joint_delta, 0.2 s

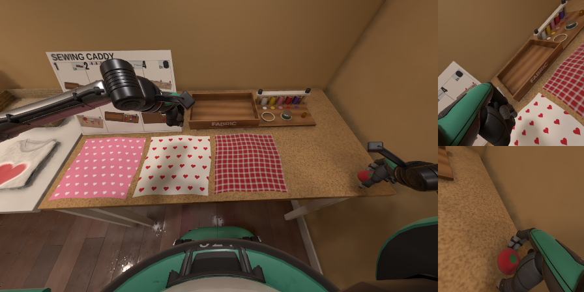R joints -43 39 41 129 24 -72 55, 301 -516 829, 0 0 -100, 62 -78 0, 65, tips 15 7 125, 24 87 125, 6 87 125, -10 40 66, -22 39 60. L joints 75 56 -72 129 50 -77 57, 451 107 953, 0 0 -100, -96 26 0, 0, tips 21 -44 80, 17 -48 125, 6 -44 74, -10 -40 66, -22 -39 60. Torso joints 253. Base. Camera 126 -3 1294, 57 -2 -82, -4 -100 0

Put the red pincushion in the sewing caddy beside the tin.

R501498495497495505501501t500500500i500500500m500500500r500500500l500500500 Lt500501500i500500500m500500500r500500500l500501500 B500500500
